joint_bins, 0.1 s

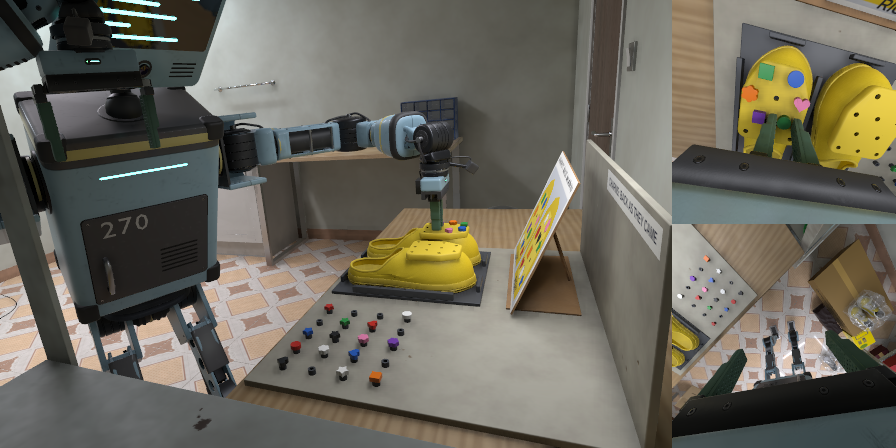R joints 139 26 -72 95 -63 115 -101, 418 -107 408, 0 0 -100, 0 -100 0, 110. L joints 116 86 -93 93 -90 88 -144, 425 572 123, 1 0 -100, 47 -88 0, 22. Torso joints 424. Base. Camera 1091 -239 440, -77 58 -28, 62 78 -10

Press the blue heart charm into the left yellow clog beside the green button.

128 128 128 128 128 128 128 255 129 128 130 129 128 131 129 76 128 128 128 128
